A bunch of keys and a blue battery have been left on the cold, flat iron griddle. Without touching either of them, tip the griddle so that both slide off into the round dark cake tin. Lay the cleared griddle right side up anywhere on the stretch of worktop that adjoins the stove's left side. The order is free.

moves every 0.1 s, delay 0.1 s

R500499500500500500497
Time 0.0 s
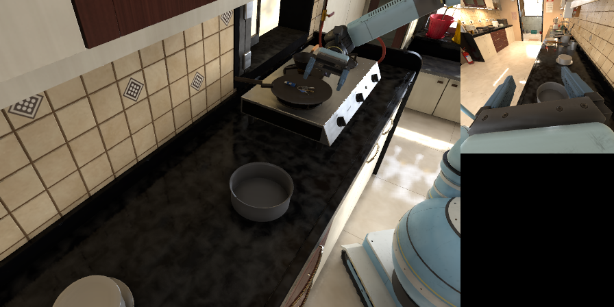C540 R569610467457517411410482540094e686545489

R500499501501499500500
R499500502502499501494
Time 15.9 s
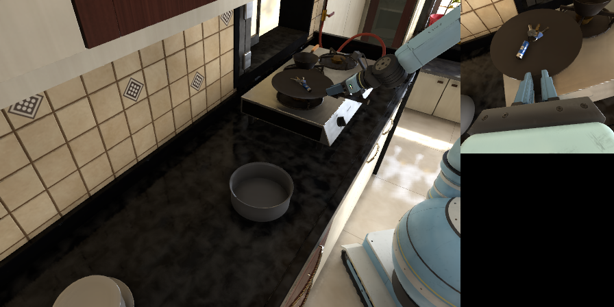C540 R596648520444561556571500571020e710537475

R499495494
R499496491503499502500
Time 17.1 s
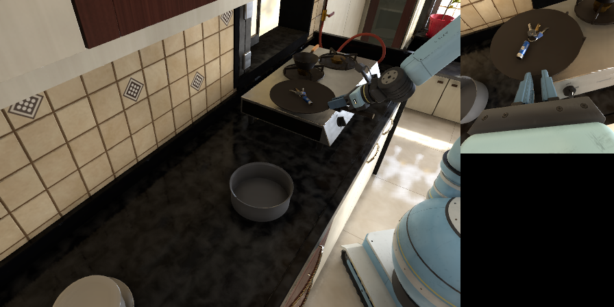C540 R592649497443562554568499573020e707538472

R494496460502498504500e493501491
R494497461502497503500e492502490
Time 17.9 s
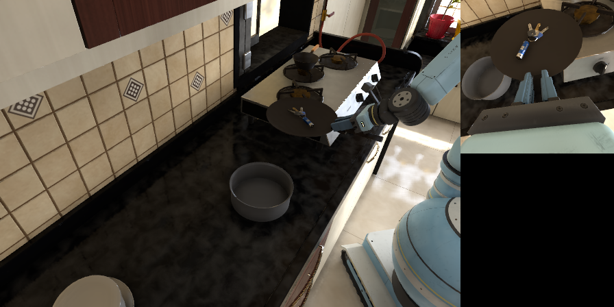C540 R586650464439562550564501577020e699540466

R494502466502498503500
R494505469
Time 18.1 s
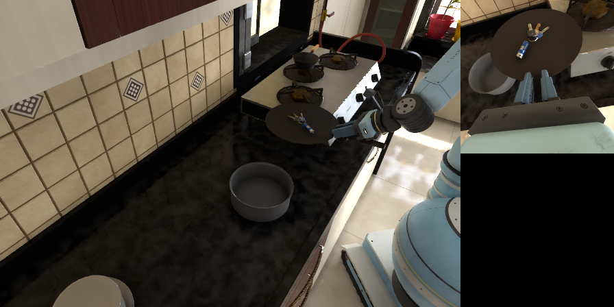C540 R585651456439562549563501578020e696541464

R496508472501498503500
R497511475
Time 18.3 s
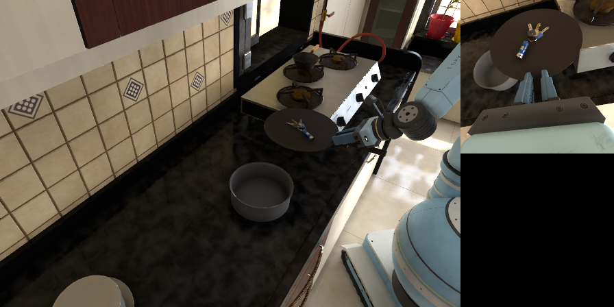C540 R584652449438562548562501578020e692542462

R497514479502499503500
R497516482
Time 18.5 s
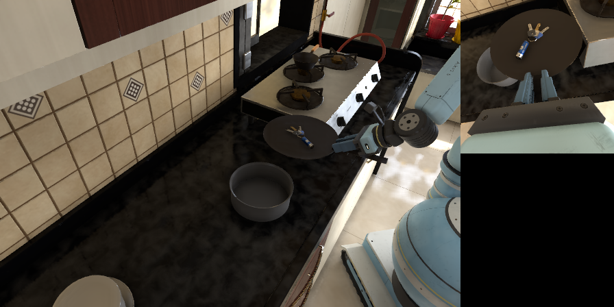C540 R583656444437562547561502579020e688543460

R498517486502499503500
R498517489
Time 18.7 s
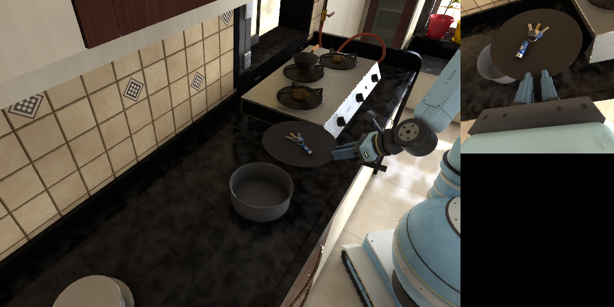C540 R582660440437562547561502579020e684545458

R499517493503499503500e484508489
R500517495e485508489
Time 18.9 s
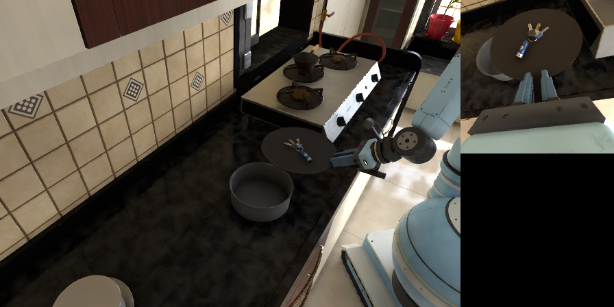C540 R582664437437562546560502580020e680547456

R501515497503500503500e486508491
R500512499e488507492
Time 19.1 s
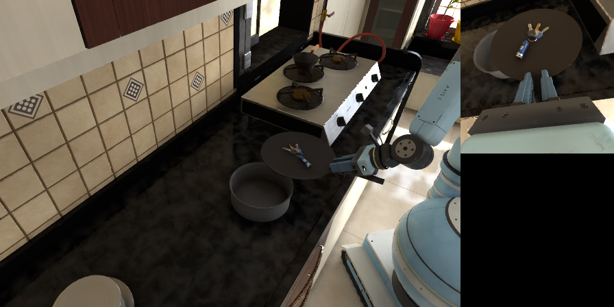C540 R582669436436562546560501580020e676549454

R500510500503501503500e490506493
R500507500e492505494
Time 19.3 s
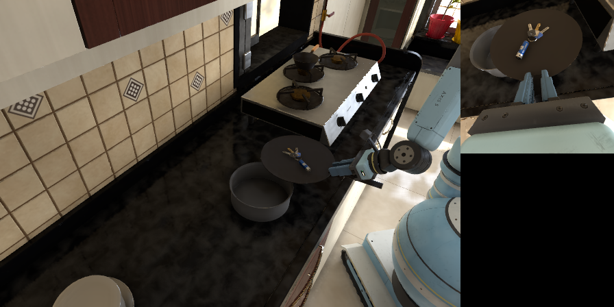C540 R582673436437562547560501580020e673550453

R500503500503500503500e495503496
R501500500e498502497
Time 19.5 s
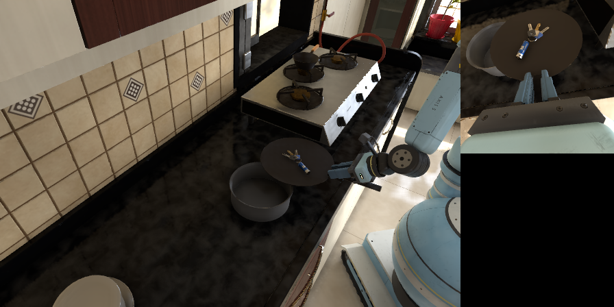C540 R581675436437562547560501580020e672552452

Re500501497
R500497500
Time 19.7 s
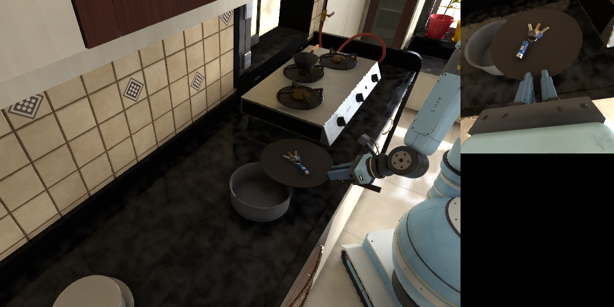C540 R582676436437562547560501580020e671552452

hold
hold
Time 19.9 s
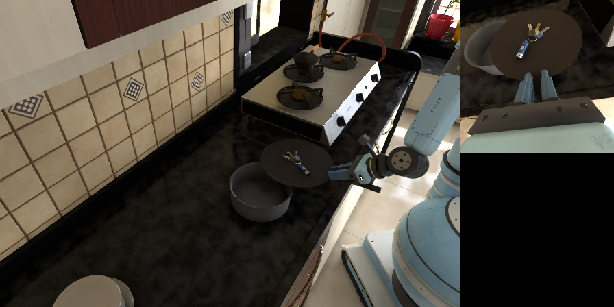C540 R582676436437562547560500580020e671552452

hold
R500494500503500503500
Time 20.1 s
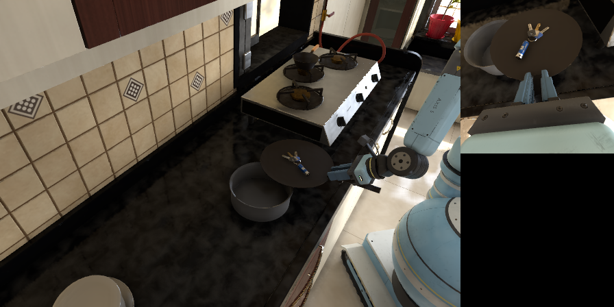C540 R581676436437562547560500580020e670552452

R500492500504500502500
R499490500504500500500
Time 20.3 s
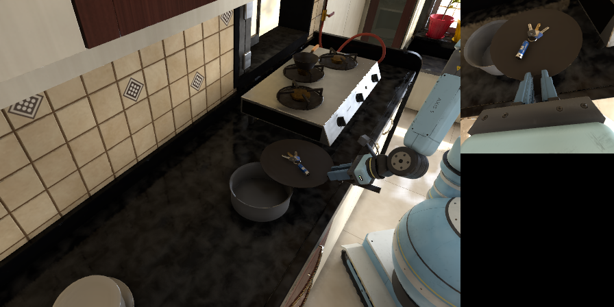C540 R581676436437562547560500580020e671552452

R499488500504500499500
R498487500505500499500
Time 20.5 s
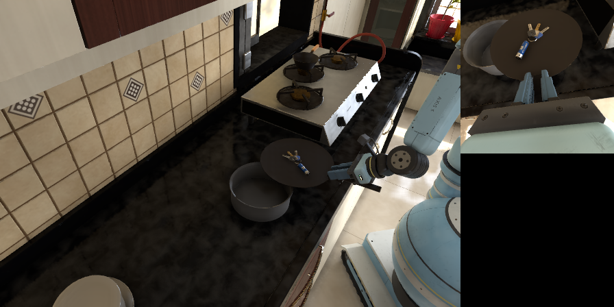C540 R581675436439563548560498580020e671552453

R498486500506500499500
R498486499506500498500
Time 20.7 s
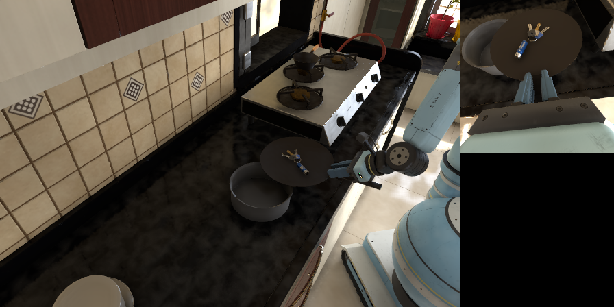C540 R581673436441564549560494580020e672551453

R497484499506500498500
R497484498506500497500
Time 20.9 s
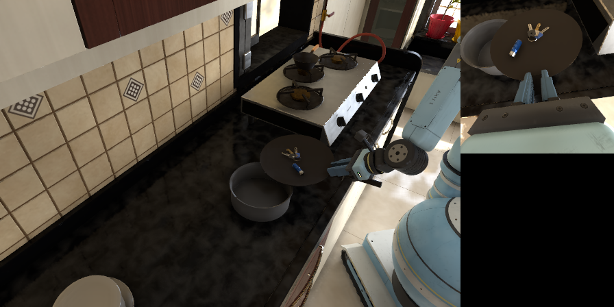C540 R581671436443565551560490580020e672551454

R497482498506500496500
R496481498507500495500
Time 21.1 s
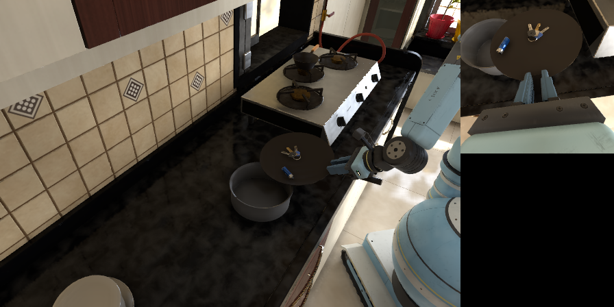C540 R580669436447566552559485579020e672551454

R494480498508500495500
R493480496508500494500
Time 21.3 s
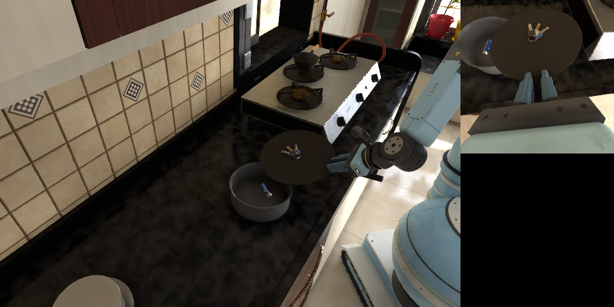C540 R579665435451568555558479578020e672551455

R493479496508499493500
R492479496508499493500
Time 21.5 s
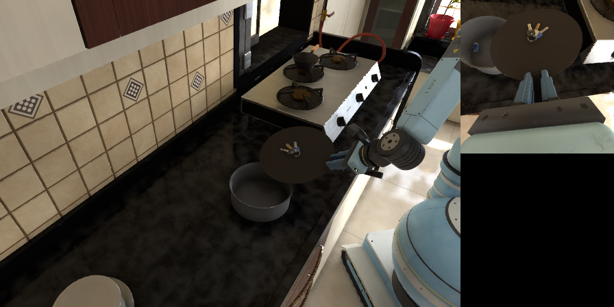C540 R578662435456569557557472577020e671551455

R492480496508500493500
R493484496506500496500
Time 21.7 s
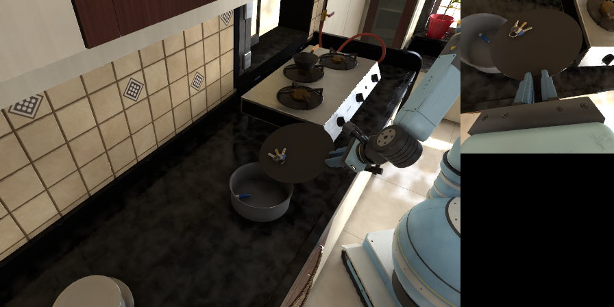C540 R576658434461570560554464576020e670552455

R495488497505499499500
hold
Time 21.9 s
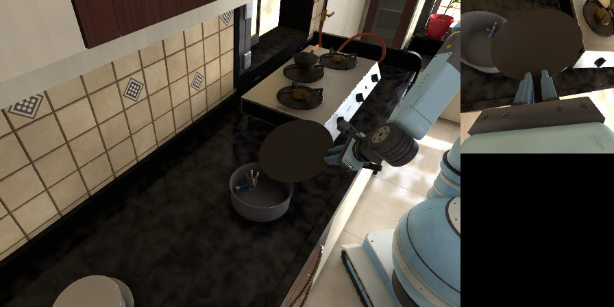C540 R575656433466571562552459575020e668553454

R500495499503500501500
hold
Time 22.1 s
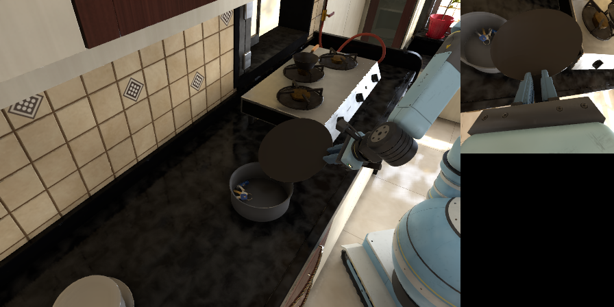C540 R574655433466570563551457575020e667554454

R500496500
hold
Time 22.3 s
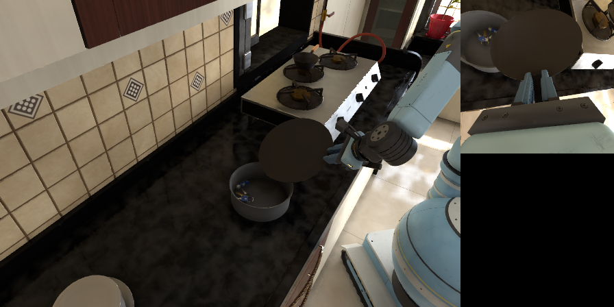C540 R574654433467571563550457575020e667554454

hold
hold
R496497498502500503500
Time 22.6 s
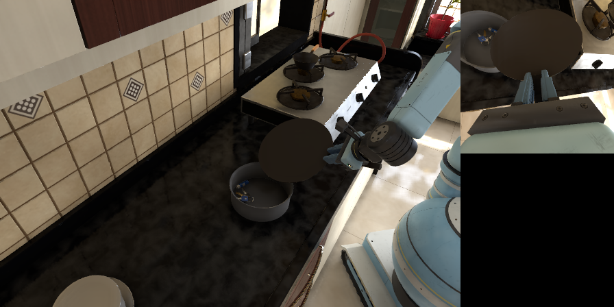C540 R574655433467570563550457575020e667554454

R492498495502499504500
R484500490501498505500e492506494
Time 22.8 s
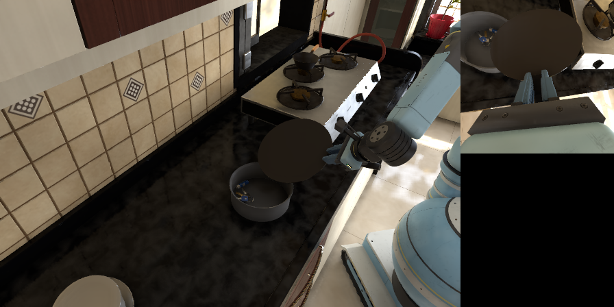C540 R573655432466571562551458575020e667554454

R478501486500497506500e488509492
R469504482499496507500e484512490
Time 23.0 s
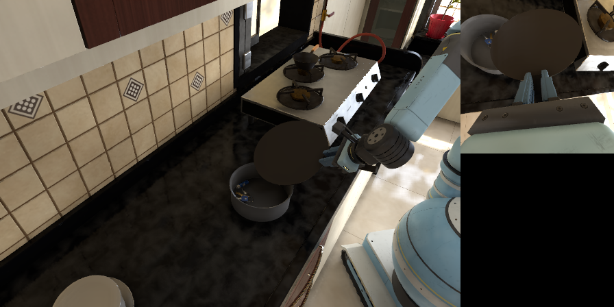C540 R569656430463570561550460577020e665555453

R465505479498496507500e481515489
R461506477498496508500e479517488
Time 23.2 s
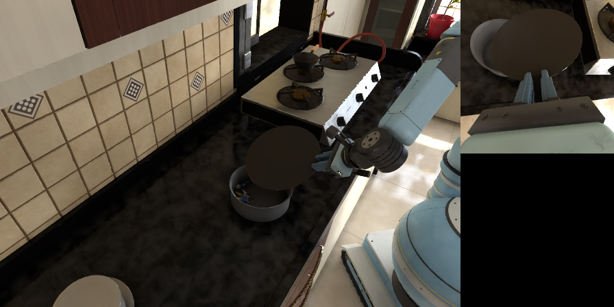C540 R562657426459571558549464579020e662557452

R461506478498496508500e479518488
R461507477498495508500e479519488
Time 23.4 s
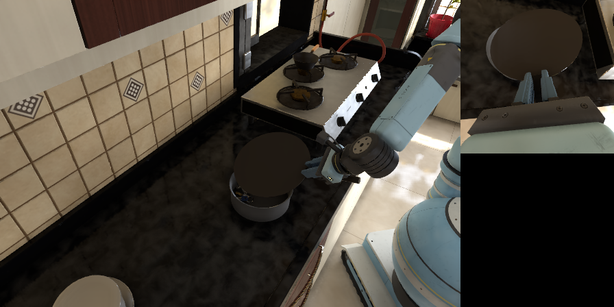C540 R554660421454571554547468582020e657561450

R461507477498495508500e480520488
R461507477498496509500e480521487
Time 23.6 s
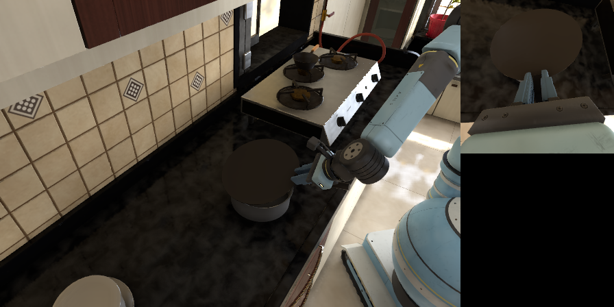C540 R546662417449571550545472585020e652565449

R460506477498496509500e480522486
R460507478498495508500e481523486
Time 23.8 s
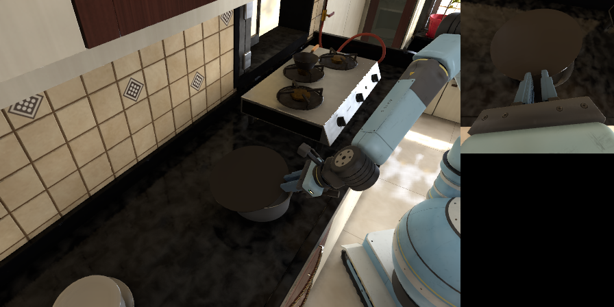C540 R537664412445569546544477587020e647570447

R460507478497495508500e481524487
R460507478497496509500e481525487
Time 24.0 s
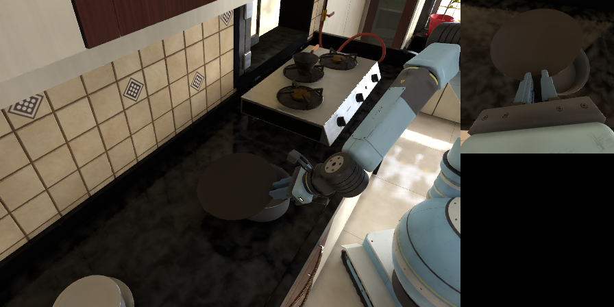C540 R529667407440569541540481590020e643575444

R459507478497496509500e481527485
R459508477497496509500e481529485
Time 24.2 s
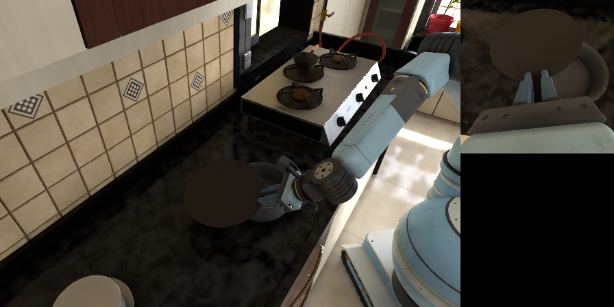C540 R520669402436567537538486591020e638580443

R459507478497496509500e482530485
R461509478498496509500e483532484
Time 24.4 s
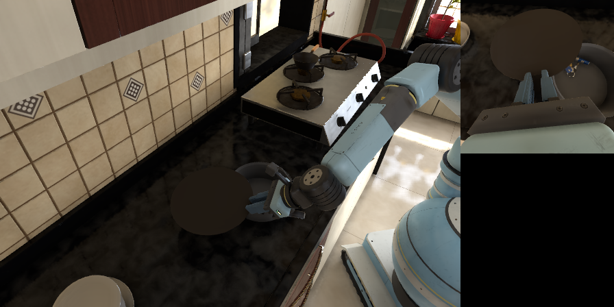C540 R511672398432565533536491593020e634587440

R463510479498496508500e483533485
R469516483498496507500e485532486
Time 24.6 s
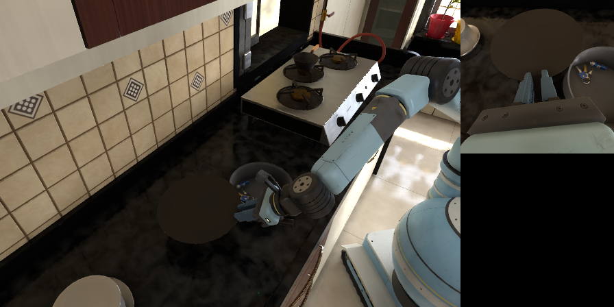C540 R503675393428563529533494594020e629594438

R476521487498497507500e488529487
R485527493e491525487
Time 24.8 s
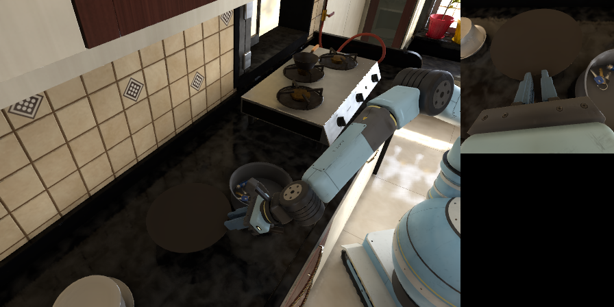C540 R497679390426562525530497595020e626601436

R493531496e494521488
R497528498e496516490
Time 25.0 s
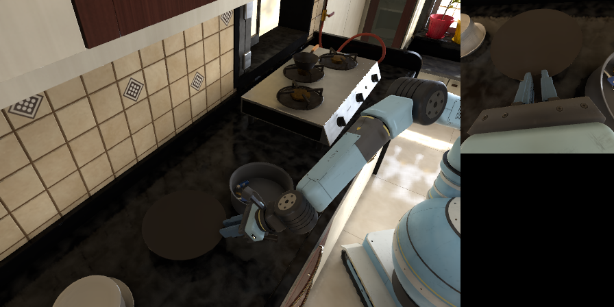C540 R494686389425561524530499596020e623607434

R499523500501500504500e498511492
R500514500e500507493
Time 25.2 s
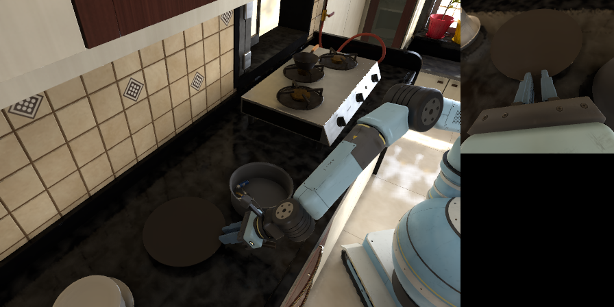C540 R494693389425561524530499596020e622611432

R500509500e501504494
R500502500e501501495
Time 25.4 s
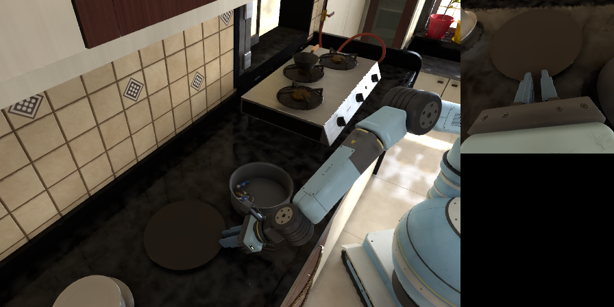C540 R494697388425561524529499596020e621613432

R500499500e502500495
Re502499495
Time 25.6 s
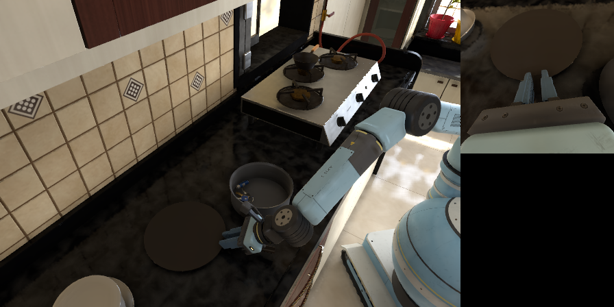C540 R494698389425561524529499596020e621614432

Re502498496
R500496500501500503500e502498496
Re502498496
Re502498496
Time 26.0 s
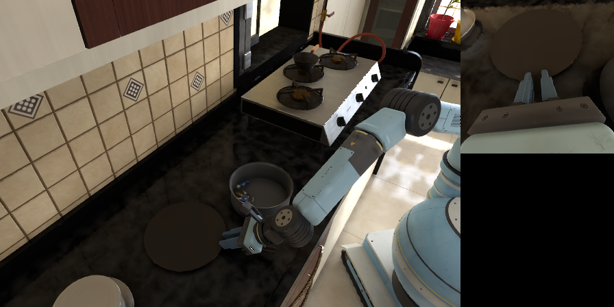C540 R494698388425561524530499596020e621614431

Re502498496
Re502499496
R499497500501500503500e502499495
Re502499495
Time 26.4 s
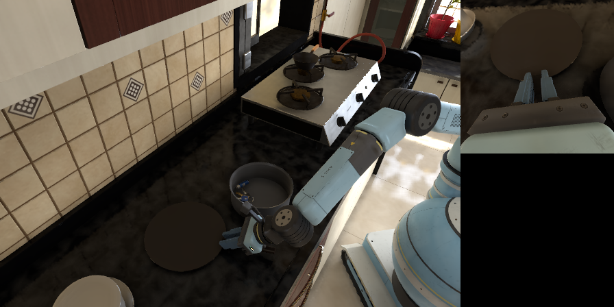C540 R494698388425561524530499596020e621614432

Re502499495
R500496500501500503500e502499496
Re502499496
Re502499496
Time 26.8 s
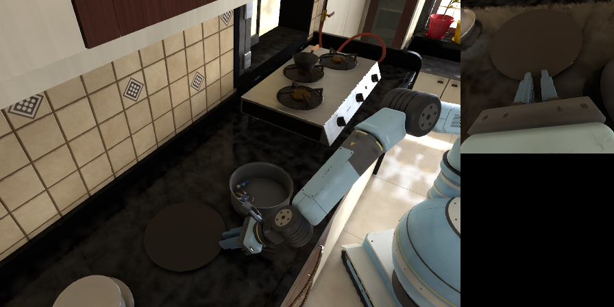C540 R494698389424561523529500596020e621614431

Re502500496
Re502500496
R499498500500500500522e502500496
hold
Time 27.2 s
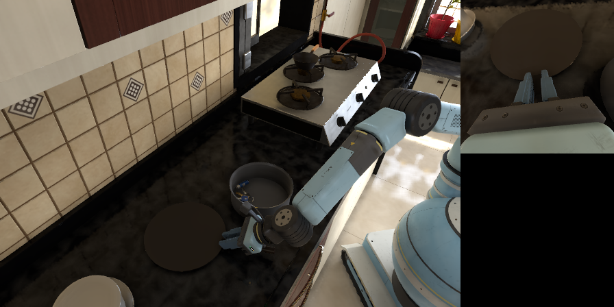C540 R494698389424561523529500596020e621614431

R500499499500500501500
hold
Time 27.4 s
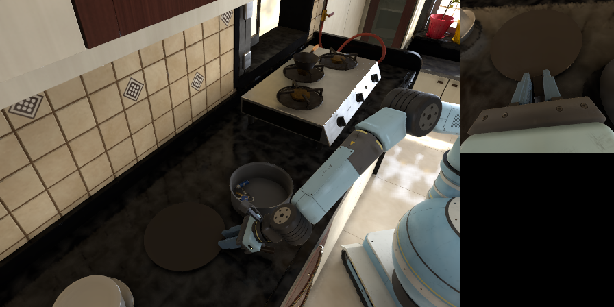C540 R493698389425562523529500596031e621614431

hold
hold
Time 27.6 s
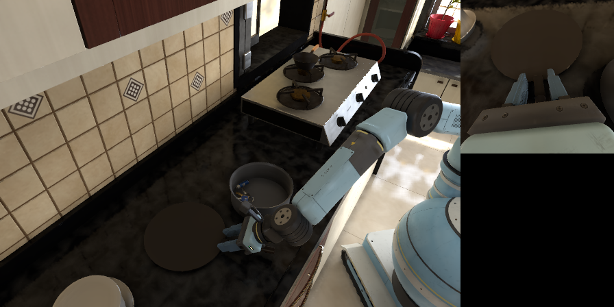C540 R493698389425561523529500596042e621614431

R501498500
R502495500
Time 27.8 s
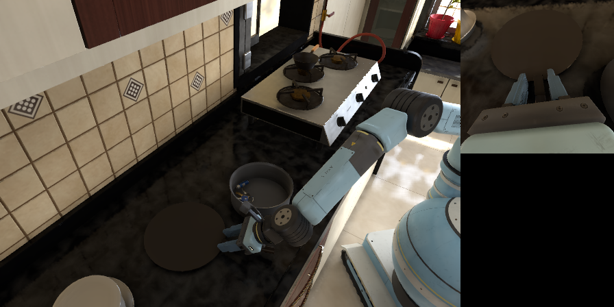C540 R493698388424561523529500596042e621614430

R505488499500500500508
R508480497
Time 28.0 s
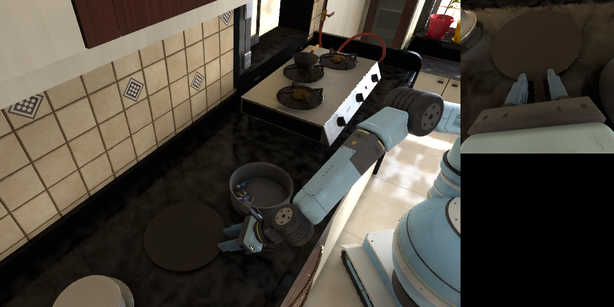C540 R494697388424561523529500596042e621613431

R512471496500500500514
R515467495
